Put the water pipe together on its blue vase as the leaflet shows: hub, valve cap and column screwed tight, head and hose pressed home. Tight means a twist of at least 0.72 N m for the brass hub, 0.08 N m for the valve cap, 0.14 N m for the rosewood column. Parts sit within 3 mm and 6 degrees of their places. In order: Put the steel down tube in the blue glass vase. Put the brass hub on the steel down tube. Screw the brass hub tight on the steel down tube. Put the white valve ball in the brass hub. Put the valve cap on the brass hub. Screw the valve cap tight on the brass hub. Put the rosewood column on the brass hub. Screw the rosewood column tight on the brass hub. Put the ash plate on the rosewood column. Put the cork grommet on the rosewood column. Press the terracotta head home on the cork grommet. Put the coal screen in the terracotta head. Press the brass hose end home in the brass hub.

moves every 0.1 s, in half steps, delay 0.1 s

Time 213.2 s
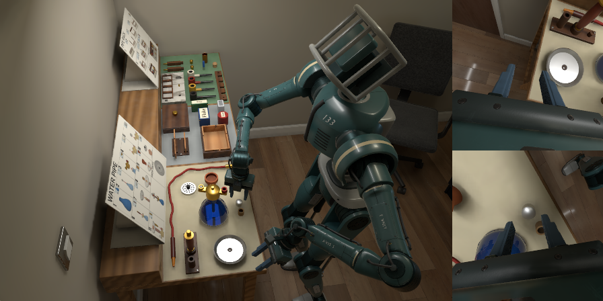C546 R517811488500600500597500474047e529750563 L527791404437577488481500598044e611722361

R504540503e505508497
R502538500500500500500
R500532500
R500522500
R500512500
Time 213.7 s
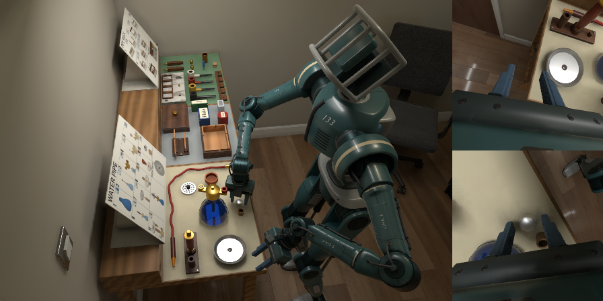C546 R518820489500600501597500474047e531752562 L527791405437577488481500598044e611722361

hold
hold
R500500500500500500460
R500500500500500500460
R500500500500500500460
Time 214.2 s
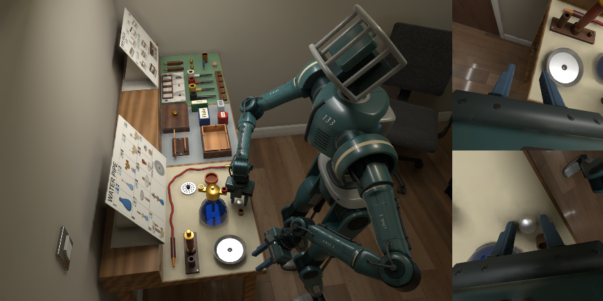C546 R518821489500600500597500474039e531753562 L527791405437577488481500598044e611722361

R500500500500500500466
hold
hold
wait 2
R500490500 L494502515499502504540
R500476502500498500500 L486504536498506510540
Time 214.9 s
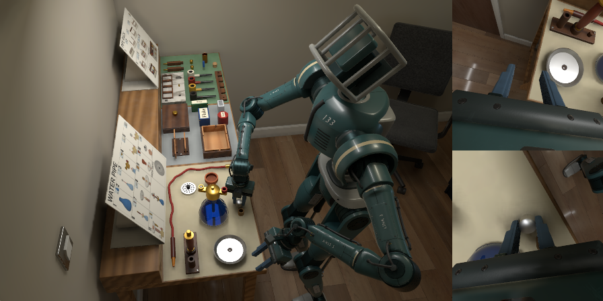C546 R518821489500600500597500474027e531753562 L527791405437576488482500598044e611722361

R496452510500490500500 L476506563497514518540
R491432519500478500500 L468508586498520526540
R483418528500460500500 L461510603499522532537
R476412535502444500500 L460512611499524534500
R469410531502434500500 L460510613501524533500
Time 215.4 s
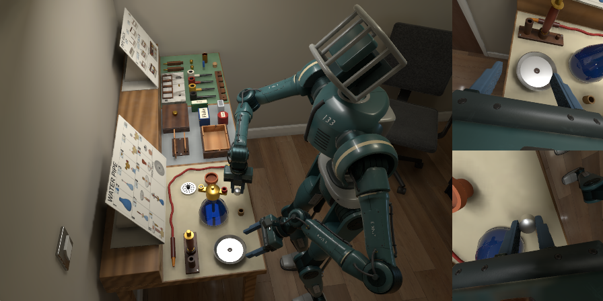C546 R515804494500600500600500497027e528746567 L519793426421561498497500600088e608742368

R460408522500426500500 L460508611503524533500
R454412509502416500500 L460508611503524535500
R448416494502410500500 L462510611505524533500
R445426477502406500500 L465510606507524532500
R443436465502404500500 L471508595506522527500
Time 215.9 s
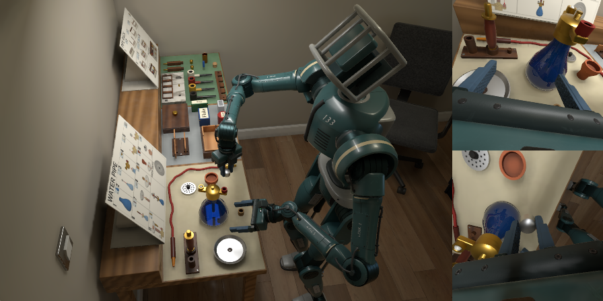C546 R503781496500600500575500566027e521730570 L508796456408534518519500598102e604765385

R444450457500404500500 L481508568505516519500
R447460453500404502500 L487504541504510511500
R453472452500402502500e489468442 L493502517
R459484453500404502500e493470444
R468496460500408502500 L500502498500500500500
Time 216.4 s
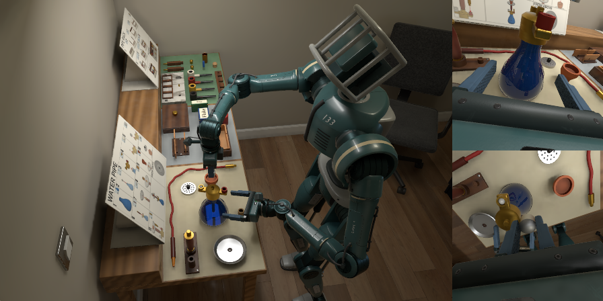C546 R489769484501600501494499600027e517719555 L504797469407521529529500596102e601773396

R477502468500416502500
R487504482500438502500
R493504491500462502500 L500500500
hold
R500502498500496500500
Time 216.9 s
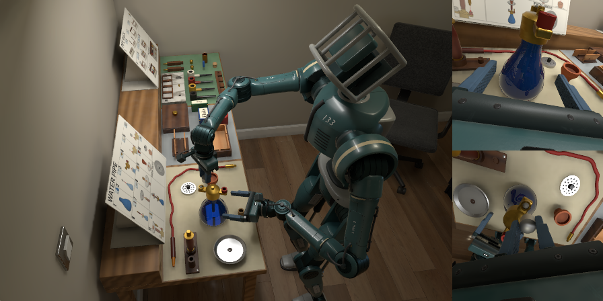C546 R485770478500600500441500581027e516717546 L504797469407521528529500596102e601773396

hold
hold
L489500502
L477502506
L462504510
L451506513
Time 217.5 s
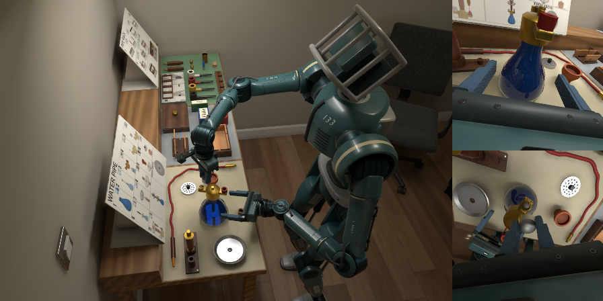C546 R485770478500600500441500581027e516717546 L502797470407521528529500596102e600774397

L447508514
L449510514
L457510513
L466508511
L479506507
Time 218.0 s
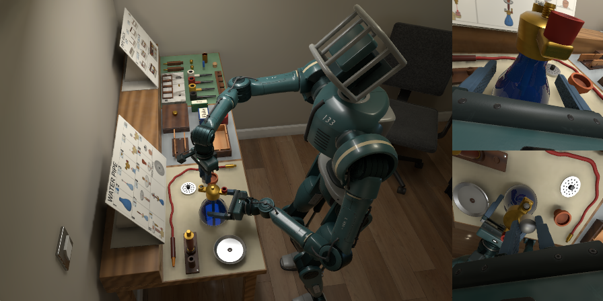C546 R485770478500600500441500581027e516717546 L488800473407521528529500596102e590776403

L487504504
hold
hold
L500498500500500500460
L500500500500500500460
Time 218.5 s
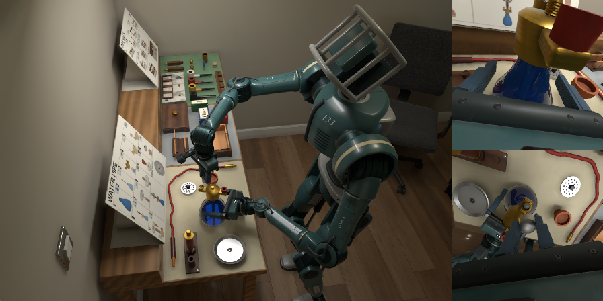C546 R485770478500600500441500581027e516717546 L485801474407521528529500596102e587776405

L500500500500500500460
L500500500500500500460
L500500500500500500460
L500500500500500500490
L500502500500500500490
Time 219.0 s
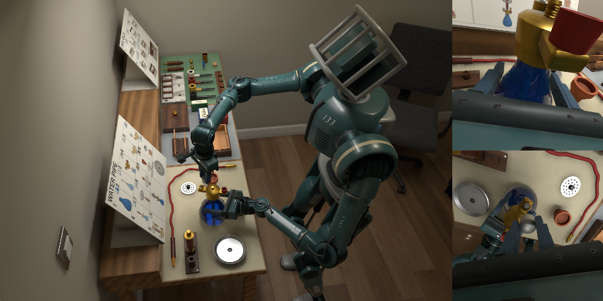C546 R485770478500600500441500581027e516717546 L485800475407521529529500596077e587776405

L502502500500500500490
L502504500500500498490
L502504500
hold
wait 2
R489504494
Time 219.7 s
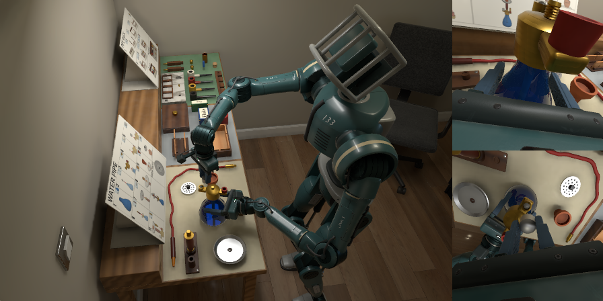C546 R485770478500600500441500581027e516717546 L485800475407521529529500596076e587776405

R482508489 L500506500
R480514489 L500510500
R483516491 L500512500
R488518496 L500514500
R494518497
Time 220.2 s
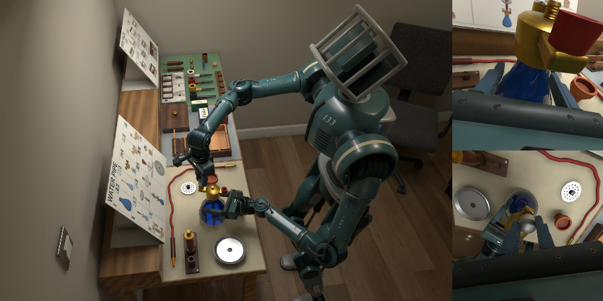C546 R481773476500600500441500581027e517718542 L485800475407521529529500596076e587776406

R498518500
R498518500
R498514500
R498510500500500498500
hold
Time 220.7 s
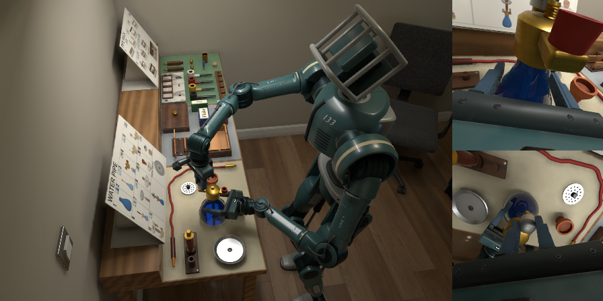C546 R481777476500600500441500581027e517720541 L485800475406520529530500596076e587776406

hold
hold
R498506500
R498510500
R498502500 L498502500500500500500
hold
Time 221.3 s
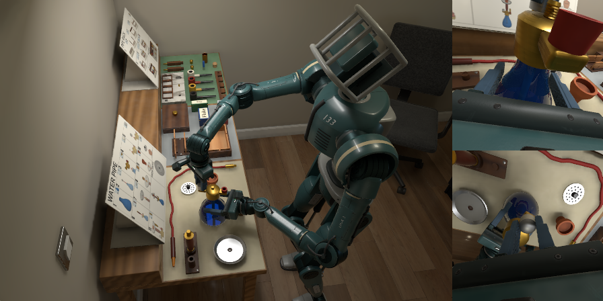C546 R480777476500600500441500581027e517720540 L485800475406520529529500596076e587776406

hold
hold
hold
hold
R500502500500548500500
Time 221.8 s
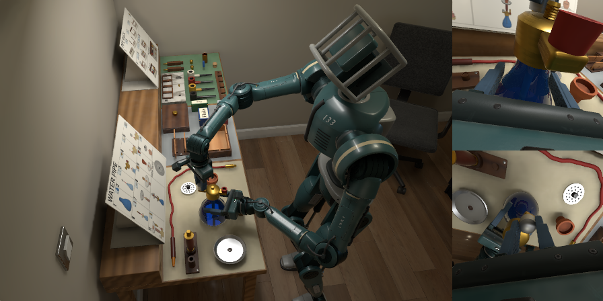C546 R480777476501600500441500581027e517720540 L485800475406520529529500596076e588776406

R500502500500598500500
R500502502500616500500
R500502500500616498500e502506498
R500502500500616498500
R500502500500616500500
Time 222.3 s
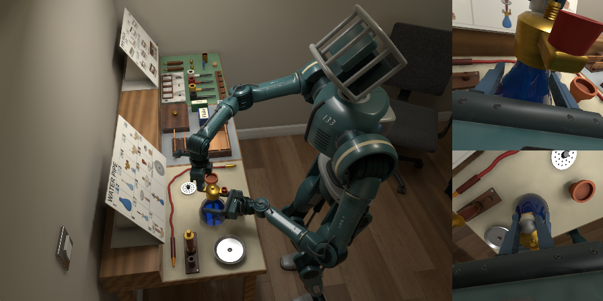C546 R480778476501600501526499597027e518722540 L485800475406520529530500596076e588776406

R500502500500618500500e502504502
R500502500498618500500
R500502500498618500500
R500502500498618500500
R500502500500616500500
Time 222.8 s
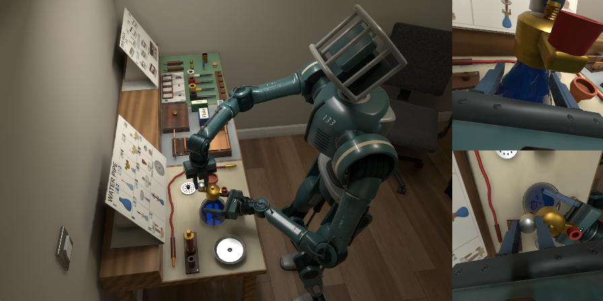C546 R481778476500600501598499521027e518724540 L485800475406520529530500596076e588776406

R500502500500616500500
R500502500498618500500e500508498
R500502500498618500500
R500502500500616500500
R500504500500616498500
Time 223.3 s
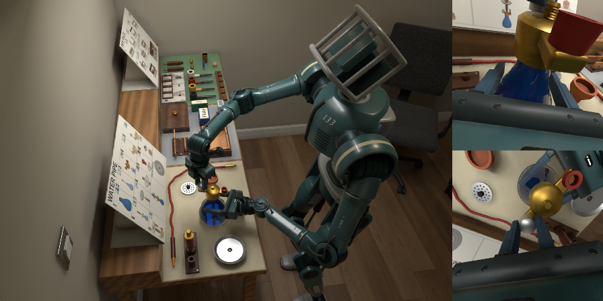C546 R481778476500600501572500430027e519727540 L485800475406520529530500596076e588776406

R500504500498618498500e502508498
R500504500498618500500
R498504500498616500500
R498504500498612500500
R498504500498586500500
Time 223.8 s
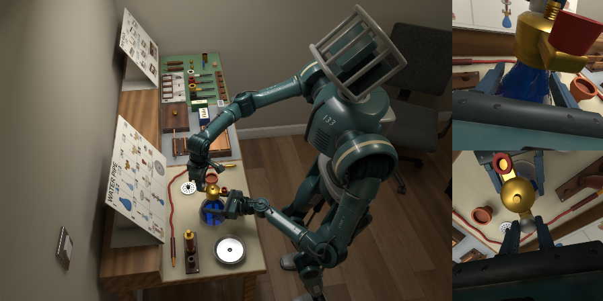C546 R481778476501600501462501408027e520730538 L485800475406520529530500596076e587776406

R498504500500556500500
R498504502500542500500
R498504502500538500500
R498504502500538500500
R498504502500544500500e502502502
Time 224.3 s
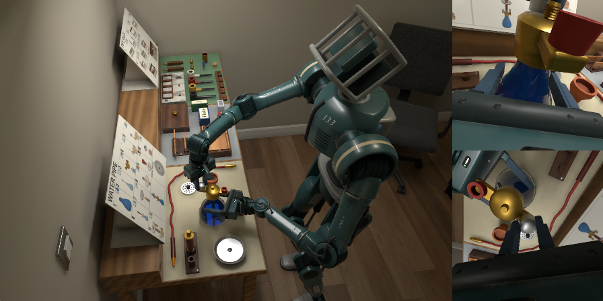C546 R481778475501600501422501438027e521732537 L485800475406520529530500596076e587776406

R498504502500570500500
R498504502500592500500
R498504502500566500500
R498504502500524500510
R500504502500504500509
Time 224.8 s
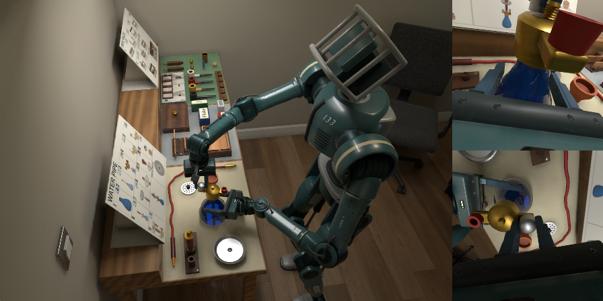C546 R481778475501600501401501490027e522734536 L485800475406520529530500595076e587776406

hold
hold
hold
hold
R498502500
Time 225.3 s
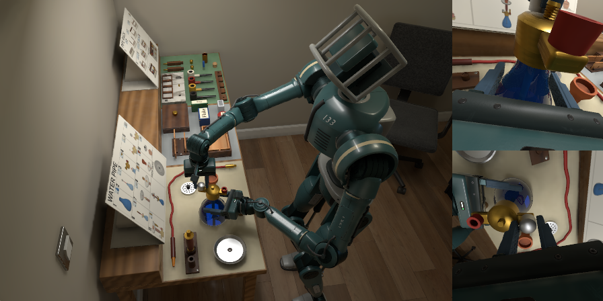C546 R481778476501600501400501490035e522734536 L485800475406520529530500595076e588776406

hold
R498500500500492502500
R500500500500450500500
R500500500500404500500e493484507
R500498500500384500500
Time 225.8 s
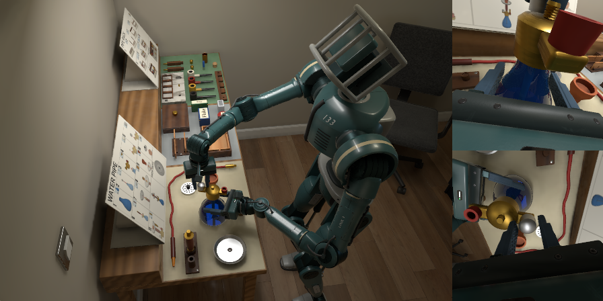C546 R481778476501600501406501466036e522734537 L485800475406520529530500595076e588776406

R500498500500380500500
R500500498500380500500
R498500500500380500500e495484507
R500500502500380500500
R500500502500380500500
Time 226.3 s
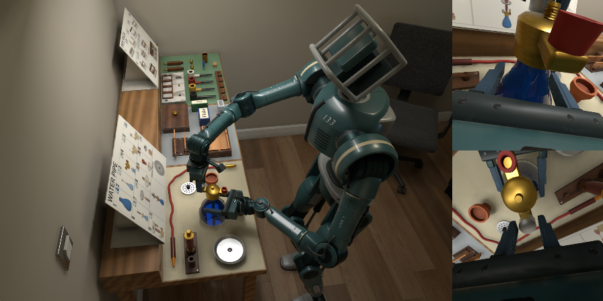C546 R480778476501600500490501401036e520730539 L485800475406520529530500595076e588776406

R500500500500380500500
R498500500500380500500e495484503
R498502500502380502500
R498500500502380502500
R500500500500380500500
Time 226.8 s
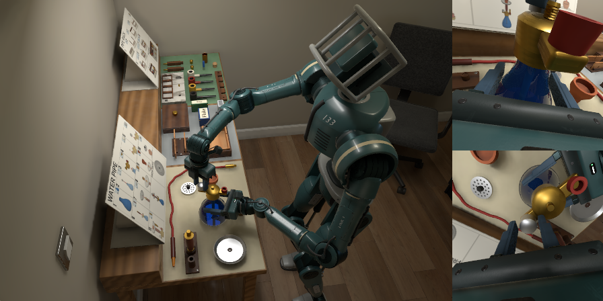C546 R480778476500600501579500438036e519726540 L485800475406520529530500595076e587776406

R500500500500380500500
R500500500500380500500e496486501
R498500500502380500500
R498500502502380500500
R500500498500380500500
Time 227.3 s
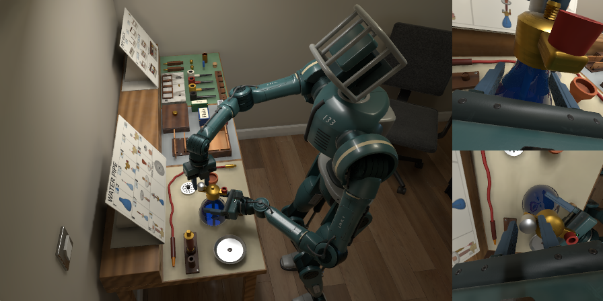C546 R480778476500600501584499554036e518723540 L485800475406520529530500595076e588776406

R498500500500380500500
R498500500500388500500e498488502
R500500500500430500500
R500500500500474500500
hold
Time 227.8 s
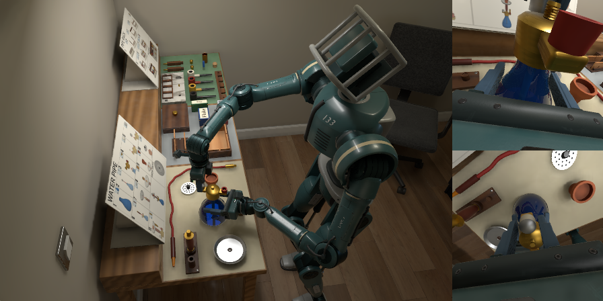C546 R480778476501600501515499599036e518721540 L485800475406520529530500595076e587776405

hold
R498500500500500500464
R498502500
R500502500
hold
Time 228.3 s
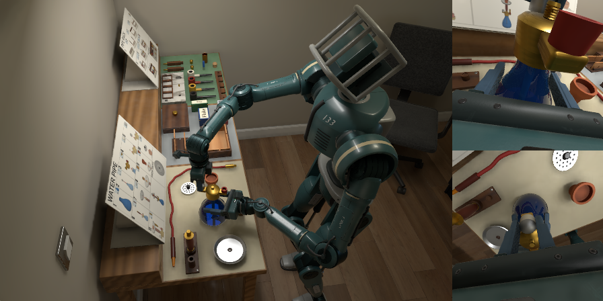C546 R480778476501600501512499599027e518721540 L485800475406520529530500595076e587776405

R500502500500510500500
R500502500500550500500
R500502500500594500500
R500502500500616500500
R500502500500620500500e502506500
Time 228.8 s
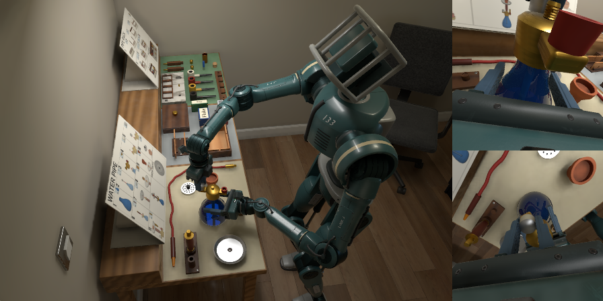C546 R480778476501600501556499583027e518722540 L485800475406520529530500595076e587776405

R500502500500620500500
R500502500498620500500
R500502500498620500500
R500502500500620500500e502508498
R500502500500620500500
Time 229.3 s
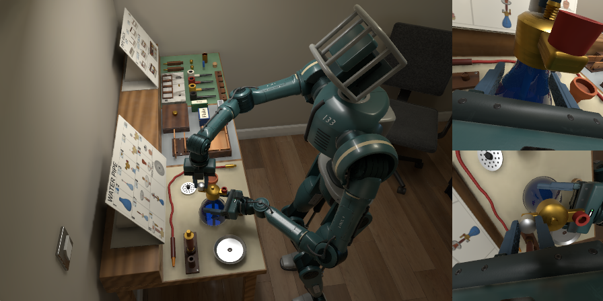C546 R481778476501600501600500497027e518725540 L485800475406520529530500595076e587776406

R500504500500620500500
R500504500500620500500
R498504500498616500500e502508500
R498504500498588500500
R498504500500558500500
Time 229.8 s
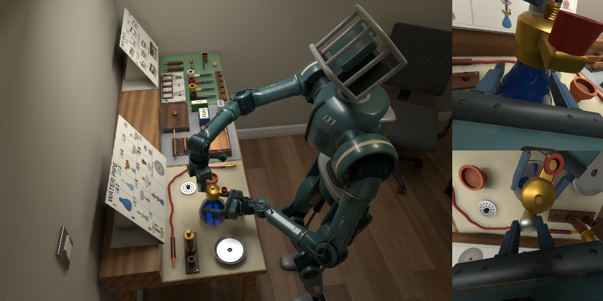C546 R481778476500600501542501409027e519728539 L485800475406520529530500595076e588776406

R498504500500544500500
R498504500500540500500
R498504500500538500500
R498504500498540500500
R498504500498540500500
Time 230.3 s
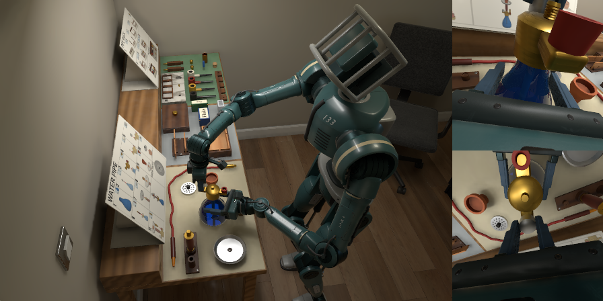C546 R481778476500600501494501400027e520729539 L485800475406520529530500596076e588776406

R498504500500540500500
R498504500500540500500
R498504500498538500500
R498504500500538500500
R498504502500540500500e500500502
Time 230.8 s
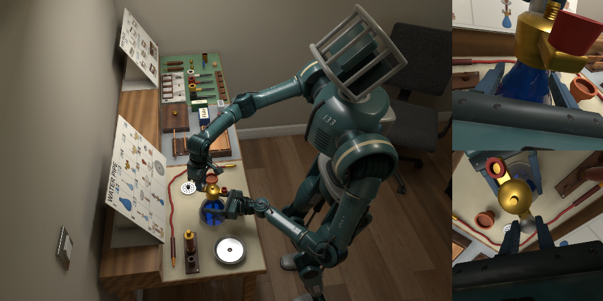C546 R481778475501600501458501409027e520730538 L485800475406520529530500596076e588776406

R498504502498540500500
R498504502500540500500
R498504502500540500500
R498504502500540500500
R498504502500538500500
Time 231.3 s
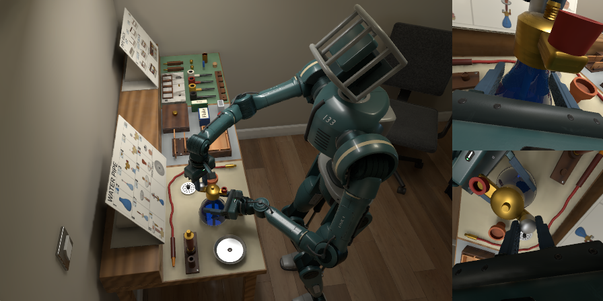C546 R481778475501600501430501428027e520731538 L485800475406520529530500596076e588776406

R498504502500544500500
R498504502500574500500
R498504502500594500500e504510499
R498504502500566500500
R500504502500526500510
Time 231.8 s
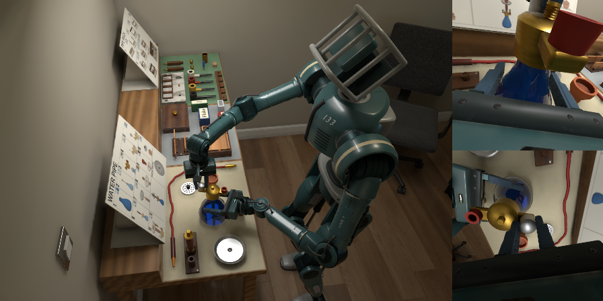C546 R481778475501600501401501485027e521733537 L485800475406520529530500595076e588776406

R500504502500506500509
hold
hold
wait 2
R498500500500492500500
R498500500500454500500
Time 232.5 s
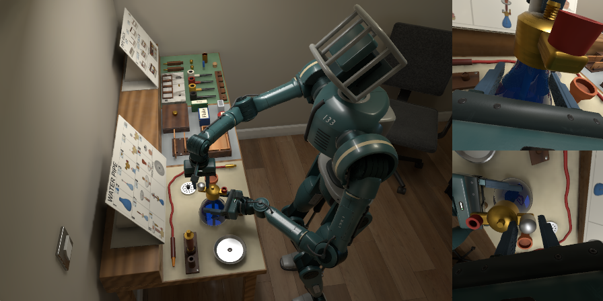C546 R481778476501600501400501490036e521734537 L485800475406520529530500595075e588776406

R500500500500414500500
R500500500500394500500
R500498500500396500500
R500500500500422500500e495486507
R500500500500448500500
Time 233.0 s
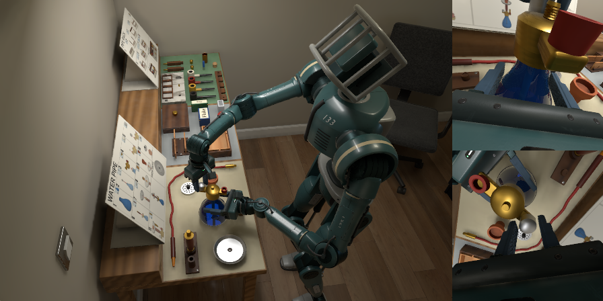C546 R481778476501600501437501422036e521732538 L485800475406520529530500595075e588776406

R498500500500460500500
R498500500500464500500
R500500500500466500500
R500500500500460500500
R500500500500434500500
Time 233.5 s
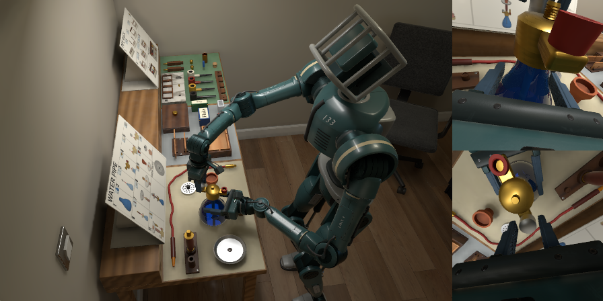C546 R481778476501600501470501405036e520730539 L485800475406520529530500595075e588776406

R500500500500412500500
R500500500500424500500
R498500500500448500500
R498500500500462500500
R500502500500464500500e497490504
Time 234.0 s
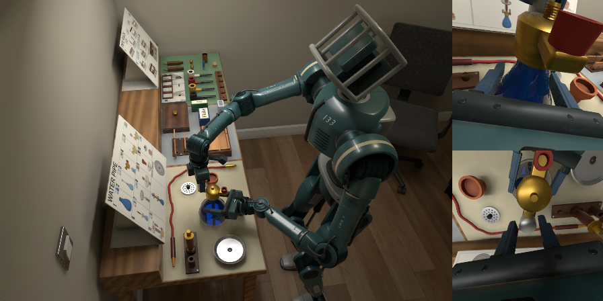C546 R481778476501600500527500404036e519729539 L485800475406520529530500595075e588776406

R500502500500464500500
R500500500500460500500
R500500500500434500500
R498500500502408502500
R498500500502394502500
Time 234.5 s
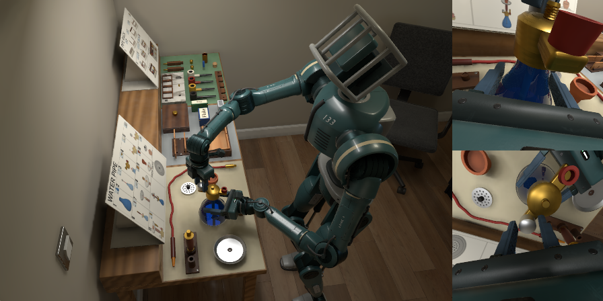C546 R481778476501600500572500430036e519727540 L485800475406520529530500596075e588776406

R500500500500398500500
R500500502500436498500
hold
R500500500500496500500
hold
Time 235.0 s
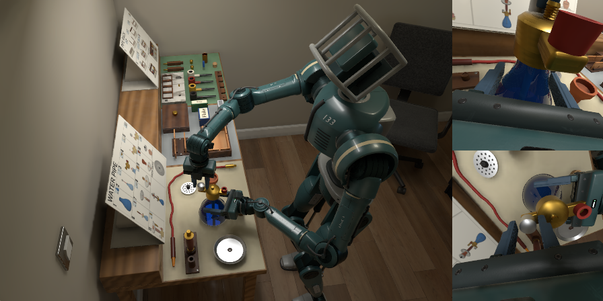C546 R481778476501600501598499481036e519725540 L485800475406520529530500596075e588776406

hold
R498502500500502500464
hold
hold
R500502500
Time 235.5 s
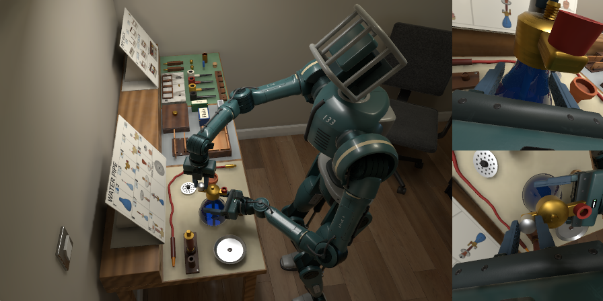C546 R481778476501600501598500481027e519726540 L485800475406520529530500596075e588776406

R500502500500508500500
R500502500500546500500e500500502
R500502500500586500500
R500502500500606500500
R498502500500610500500
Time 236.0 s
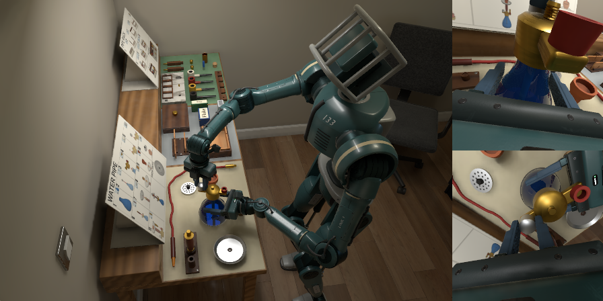C546 R481778476500600501587500450027e519726540 L485800475406520529530500596075e587776406

R498502500498612500500e502508498
R498502500498612500500
R498502500500610500500
R498502500500610500500
R498502500498610500500e502510498
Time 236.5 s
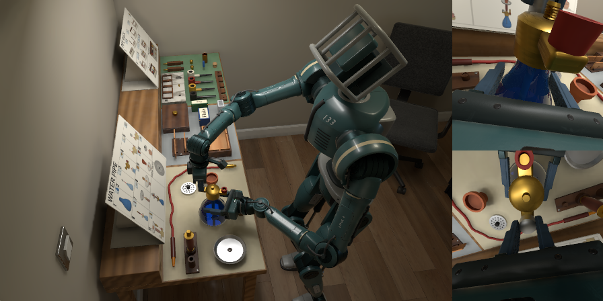C546 R481778476500600501502501400027e520729539 L485800475406520529530500595075e588776406

R498502502498610500500
R498502502498602500500
R498502502500592500500
R498504502500578500500
R498504502500566502500
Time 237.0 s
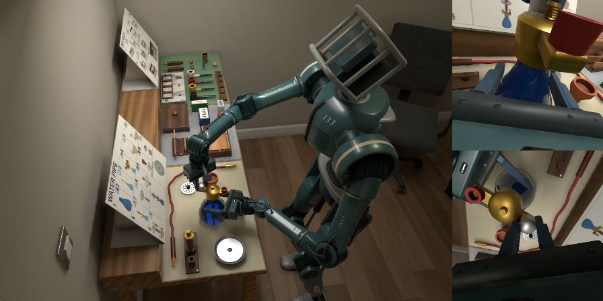C546 R481778475501600501415501447027e521732537 L485800475406520529530500595075e587776406

R498504502500552502500e502506502
R498504502500542500500
R500504502500532500500
R500502502500526500500
R500502502500514500500
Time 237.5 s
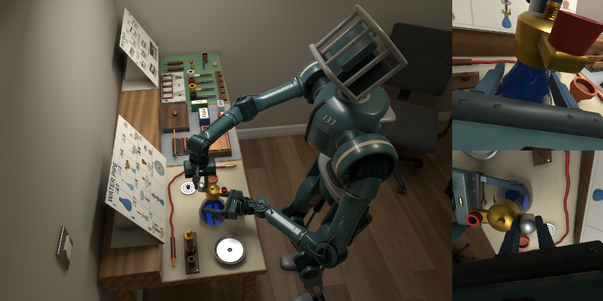C546 R480778475501600501401501486027e521733537 L485800475407520529530500595075e587776406

hold
R500500500500500500500 L500500500500500500500
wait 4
R500500500500500500511 L500500500500500500521
hold
hold
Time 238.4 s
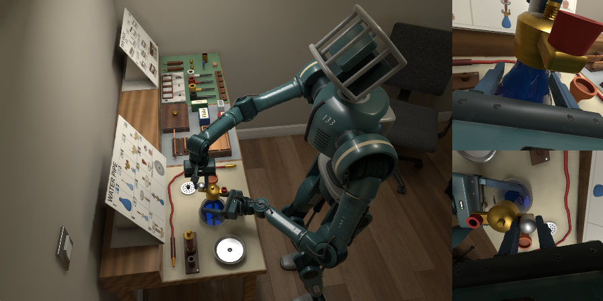C546 R480778475501600501401501489033e521734537 L485800475407520530530500595081e587776405

hold
hold
R500490500 L509498497
R500480500500498500540 L521496493
R504468503497486504540 L538492488
